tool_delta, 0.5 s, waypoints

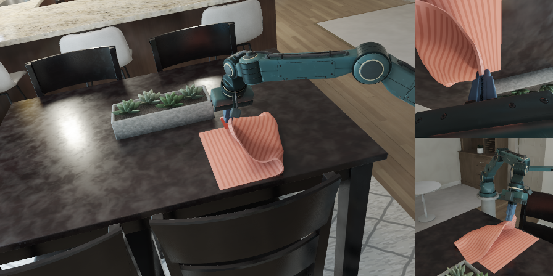R -18 572 967, -18 90 39, -96 -8 -26, 2. Camera 1632, -8 55 83, 99 14 0

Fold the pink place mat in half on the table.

R586531545490502483498
